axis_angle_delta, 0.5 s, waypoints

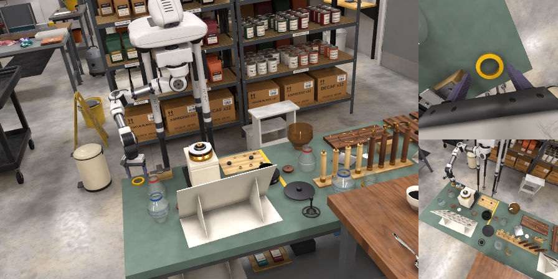R 557 -332 43, -1 1 -100, -35 -94 -1, 80. Base. Camera 2274 -204 1117, -87 14 -48, 22 97 -12

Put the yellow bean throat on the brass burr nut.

position: 0.0 -0.5 -2.8
base: 0.0 0.0 0.0
